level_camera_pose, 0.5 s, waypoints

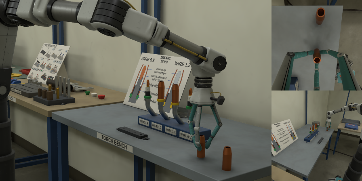R 225 437 1467, 0 100 0, -100 0 -10, 22, tips 0 -16 199, 15 9 199, -16 9 199. Base. Camera 482, 0 17 99, 100 -1 0
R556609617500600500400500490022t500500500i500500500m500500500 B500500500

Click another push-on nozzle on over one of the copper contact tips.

R555586637t500527489i465478482m536481482
